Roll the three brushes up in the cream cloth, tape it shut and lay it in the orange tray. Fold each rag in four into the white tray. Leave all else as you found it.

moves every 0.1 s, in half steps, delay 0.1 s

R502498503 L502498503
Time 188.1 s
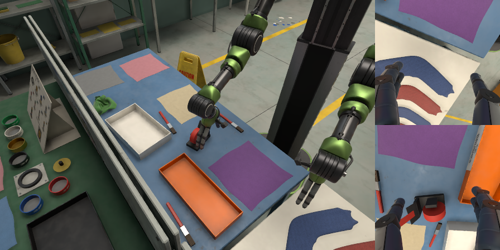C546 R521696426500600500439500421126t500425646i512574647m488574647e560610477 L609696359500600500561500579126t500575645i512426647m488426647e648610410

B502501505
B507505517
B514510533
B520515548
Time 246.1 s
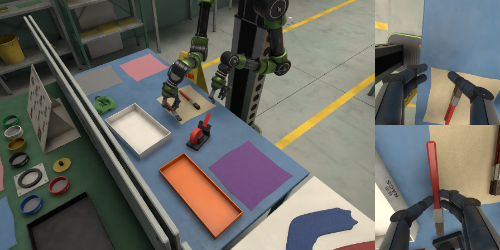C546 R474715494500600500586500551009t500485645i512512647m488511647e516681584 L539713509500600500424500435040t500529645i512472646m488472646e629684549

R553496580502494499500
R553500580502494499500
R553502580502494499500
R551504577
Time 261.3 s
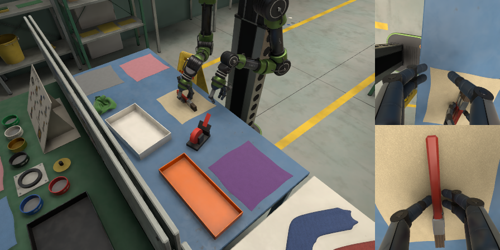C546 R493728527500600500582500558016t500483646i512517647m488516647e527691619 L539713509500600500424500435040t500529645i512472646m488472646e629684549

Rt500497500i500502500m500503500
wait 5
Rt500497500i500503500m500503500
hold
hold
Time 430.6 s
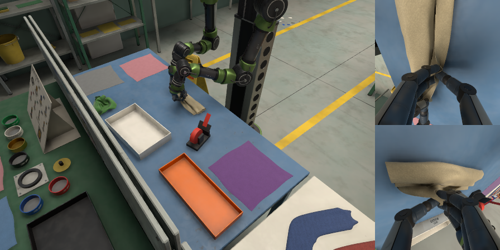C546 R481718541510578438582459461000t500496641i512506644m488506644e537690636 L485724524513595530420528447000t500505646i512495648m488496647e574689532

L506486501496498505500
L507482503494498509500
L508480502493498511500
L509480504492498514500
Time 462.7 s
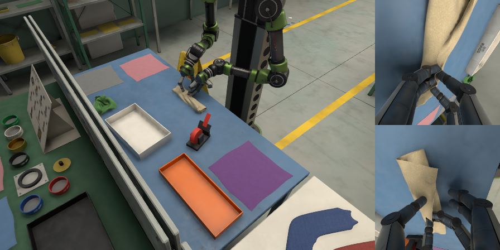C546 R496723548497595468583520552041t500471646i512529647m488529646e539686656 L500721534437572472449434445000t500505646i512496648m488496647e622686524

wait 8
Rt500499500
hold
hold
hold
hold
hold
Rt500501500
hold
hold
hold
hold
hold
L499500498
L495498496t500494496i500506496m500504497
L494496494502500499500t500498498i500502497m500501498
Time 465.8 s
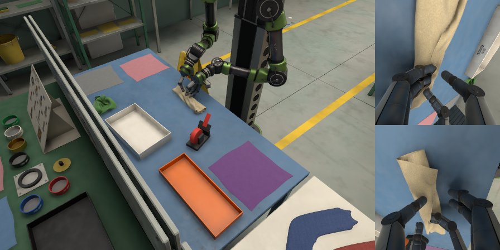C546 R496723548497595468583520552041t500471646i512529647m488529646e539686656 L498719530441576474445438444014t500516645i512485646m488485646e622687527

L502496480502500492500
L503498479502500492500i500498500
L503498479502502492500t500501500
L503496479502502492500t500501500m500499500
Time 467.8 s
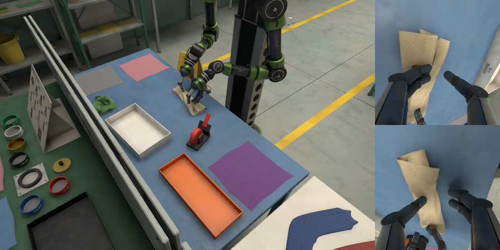C546 R496723548497595468583520552041t500470645i512529647m488529646e539686656 L502719512461590482430458442024t500521646i512481647m488480646e622687538

L509500480503500493500
L508500483501500494500
L507500489501500494500
L505500492
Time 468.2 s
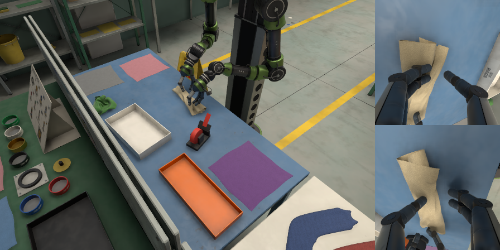C546 R496723548497595468583520552041t500470645i512529647m488529646e539686656 L504719509464592484428462442024t500521646i512481647m488480646e621688540

hold
hold
hold
L502498503502500499500t500501500i500499500
L503498505502500496500t500503500i500497500m500498500
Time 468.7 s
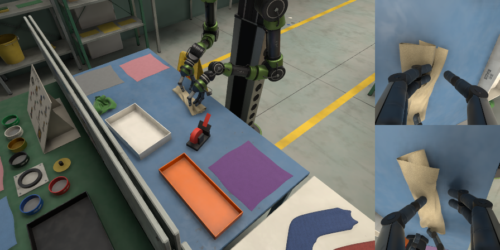C546 R496723548497595468583520552041t500470645i512529647m488529646e539686656 L504719508465592484428463442024t500521646i512480647m488480646e621688540

L505496511503502493500
L508496516504502491500t500504500i500496500m500496500
L509496522505502490500t500503500i500496500m500496500
L512494526507502489500t500504500i500496500m500496500
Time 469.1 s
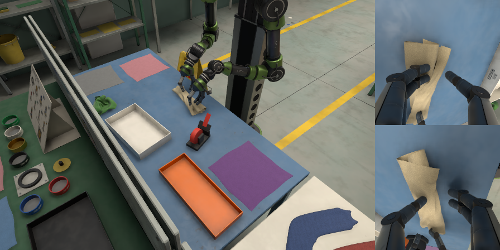C546 R496723548497595468583520552041t500470645i512529647m488529646e539686656 L505719510468594485426466442029t500524646i512478647m488478646e620688540

L510494527507502489500t500504500i500496500m500496500
L509496525t500504500i500496500m500496500
L507498522503500493500t500504500i500496500m500496500
L507500522t500503500i500496500m500496500
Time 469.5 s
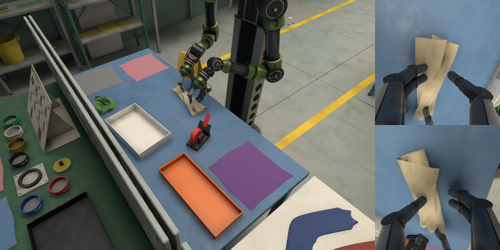C546 R496723548497595468583520552041t500471645i512529647m488529646e539686656 L507718515474596489424473441039t500529646i512473647m488473647e618688538

L506500520499500498500t500504500i500496500m500495500
Rt500501500 L506502520i500496500
L505506518497500502500t500505500i500495500m500495500
L505508518497500502500
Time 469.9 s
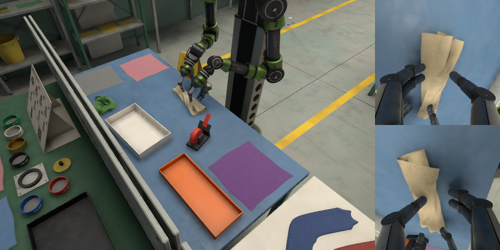C546 R496723548497595468583520552041t500471645i512529647m488529646e539686656 L508719518475596489424473441048t500533646i512468647m488468647e619688537

L503514517495500503500
L502516515496500505500t500501500i500499500m500499500
L500520512495500508500
L501520509495500508500
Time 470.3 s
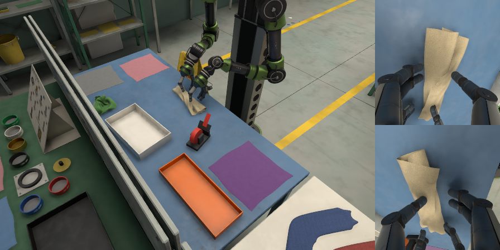C546 R495723548497595468583520552041t500471645i512529647m488529646e539686656 L508721521473595486424470442054t500536646i512465647m488465647e621688535

L502518506494500506500
L500512504
hold
L500502500
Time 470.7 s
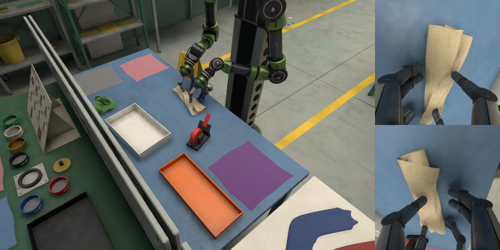C546 R496723548497595468583520552041t500471645i512529647m488529646e539686656 L508724522470594484425466443054t500536646i512465647m488465647e623687534

hold
Rt500500501
hold
hold
hold
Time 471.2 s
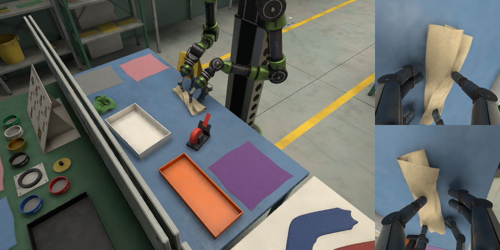C546 R496723548497595468583520552041t500471646i512529647m488529646e539686656 L508724522470594484425466443054t500536646i512465647m488465647e623687534

Rt500500499 L500502500
L500504500
L500506500
L501506502
L501506502
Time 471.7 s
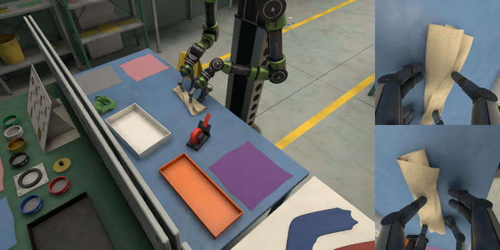C546 R496723548497595468583520552041t500471645i512529647m488529646e539686656 L508724522470594484425466443054t500536646i512465647m488465647e623687534

hold
L500504500
L500504500
L500504500
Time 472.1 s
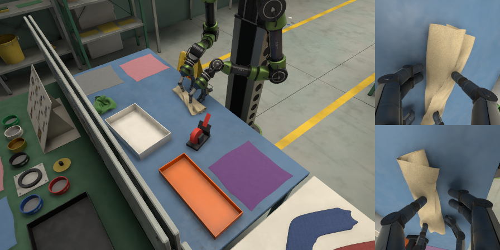C546 R496723548497595469583520552041t500471645i512529647m488529646e539686656 L508725522470594484425466443053t500536646i512466646m488465647e623687534

L500500500
R500500500
hold
Rt500500501 Li500498501
hold
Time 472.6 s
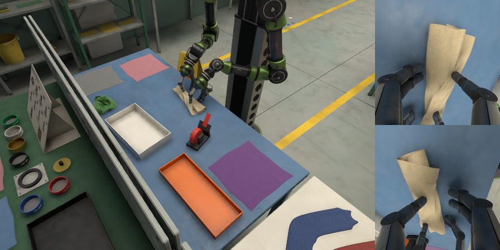C546 R496723548497595469583520552041t500471645i512529647m488529646e539686656 L508725522470594484425466443053t500536646i512466646m488465647e623687534

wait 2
L500500500i500499500
L499498503502498499500
L496498505t500499500i500501500m500501500
L494498506503498498500i500499500
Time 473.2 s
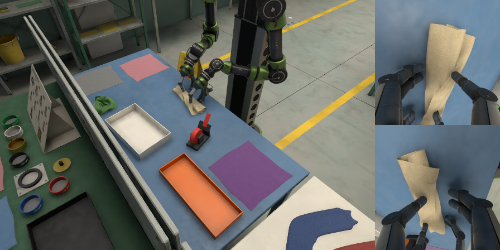C546 R496723548497595468583520552041t500470646i512529647m488529646e539686656 L508725522471594484425467442053t500536646i512466647m488465647e623687534

L494498506503500498500i500501500
Rt500500499 L494498506504500495500t500495499i500504499m500504499
L495500503506500494500t500498500i500502500m500502500
L495500503505500492500t500495499i500504499m500504499
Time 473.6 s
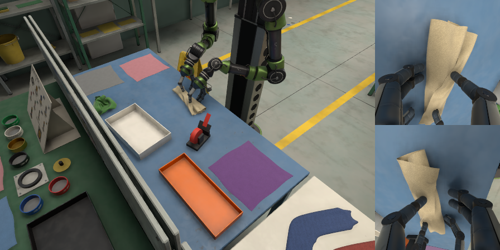C546 R496723548497595469583520552041t500471646i512529647m488529646e539686656 L507725523472595486425469441049t500533645i512467646m488467646e621688534

L497502502505500492500t500501500i500500501m500500501
hold
L499502503504500495500
Lt500501501
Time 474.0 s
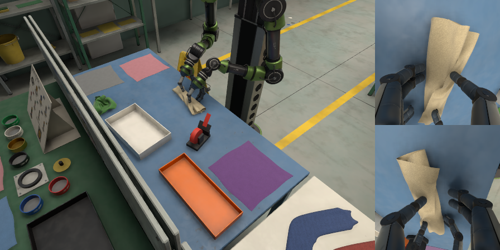C546 R495723548497595469583520552041t500470645i512529647m488529646e539686656 L506725523476596488424474440048t500533645i512468647m488468647e618689535

hold
Rt500501501
Lt500499500i500500499
Lt500498500
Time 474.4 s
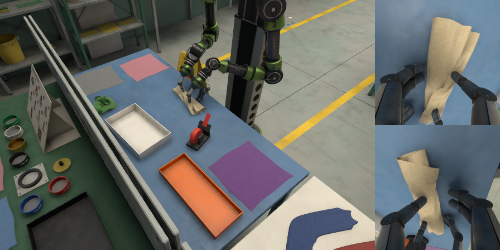C546 R496723548497595469583520552041t500471645i512529647m488529646e539686656 L506725524477597489424475440050t500535646i512468647m488468647e617689535

hold
Lt500498500
Lt500498500
Lt500498500
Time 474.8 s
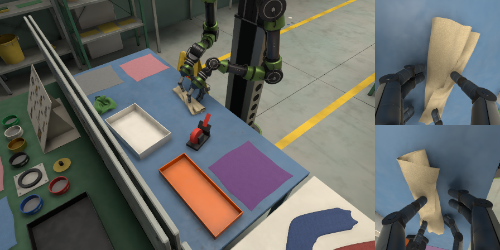C546 R495723548497595468583520552041t500471646i512529647m488529646e539686656 L506725524477597489424475440049t500534646i512468646m488468647e617689535

L503504501500500500500t500498500
Li500501500m500502499
Rt500500499 L503504501499502503500t500493499i500505500m500506499
L504504502498502504500t500499500i500500501m500501500
